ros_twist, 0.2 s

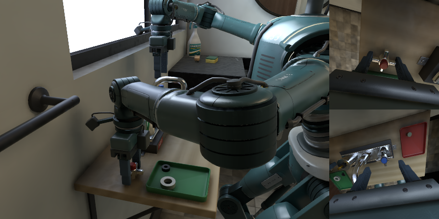R 446 -26 189, -1 1 -100, 0 -100 -1, 72. L 432 295 14, -1 0 -100, 1 -100 0, 57. Base. Camera 229 762 392, 23 -89 -38, -97 -25 1

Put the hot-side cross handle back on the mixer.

right_twist: {linear: {x: 0.001, y: 0.000, z: -0.051}, angular: {x: 0.00, y: 0.00, z: 0.00}}
right_gripper: {position: 0.072}
left_twist: {linear: {x: 0.000, y: 0.000, z: 0.000}, angular: {x: 0.00, y: 0.00, z: 0.00}}
left_gripper: {position: 0.046}
cmd_vel: {linear: {x: 0.000, y: 0.000}, angular: {z: 0.00}}
